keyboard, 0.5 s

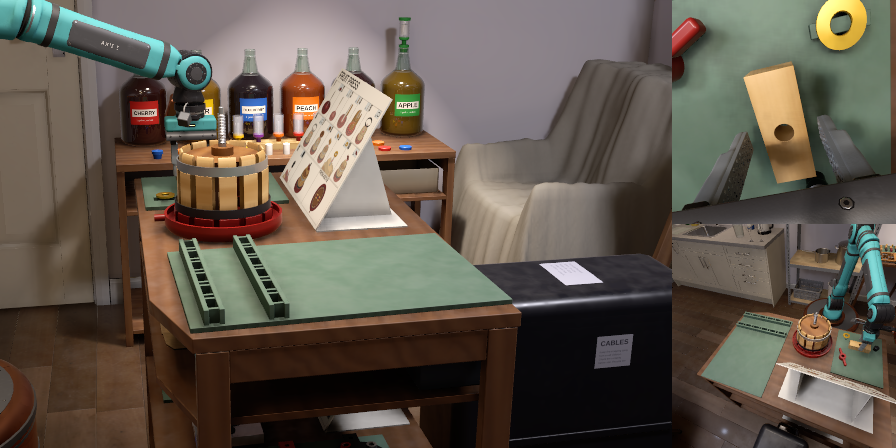R -318 540 2119, 0 100 0, -97 0 -22, 60. Camera 594, 0 30 95, 100 -1 0

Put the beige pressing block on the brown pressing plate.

> f13 x42
